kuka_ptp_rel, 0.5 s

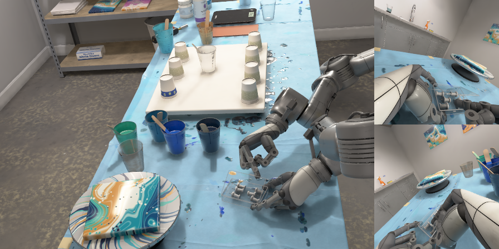R joints 53 28 -59 102 30 -39 103, 657 138 51, -9 85 -53, 99 10 0, 0, tips 23 48 87, 19 51 134, 6 47 81, -11 43 71. L joints 91 46 -105 117 -151 96 17, 647 186 16, 81 -23 -54, -27 -96 0, 43, tips 12 -11 134, 19 -92 135, 7 -48 68, -12 -47 60. Torso joints 536. Camera 586 1031 834, 21 -80 -56, -98 -16 -14

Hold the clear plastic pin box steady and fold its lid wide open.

R: PTP_REL {A1 7.58, A2 -6.47, A3 0.08, A4 -6.67, A5 2.10, A6 -2.58, A7 1.45}
R: SET_index({index_x 0.8, index_y -0.9, index_z 0.3})
L: PTP_REL {A1 0.08, A2 1.40, A3 0.86, A4 1.07, A5 0.70, A6 -1.36, A7 0.60}
L: GRIP(28.6)
L: SET_thumb({thumb_x -1.2, thumb_y 7.9, thumb_z 2.4})
L: SET_index({index_x -0.4, index_y -5.9, index_z 2.9})
SET_torso({t1 2.0})
